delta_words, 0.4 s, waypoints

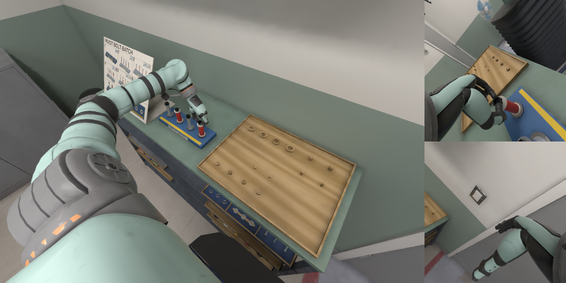R 506 75 -24, 0 100 0, 64 0 76, 81, tips 13 -10 103, 18 89 104, 3 90 105. L -75 488 494, 0 100 0, -75 0 67, 6, tips 15 -26 90, 15 -51 91, 6 -38 52. Base. Head 40 47. Camera 582, -5 77 63, 100 6 0

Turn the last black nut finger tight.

R left 2 up 1 near 1 tipaway 0 L left 1 near 1 tipaway 0 close 6t500496498i501504498m500500500 B500500500
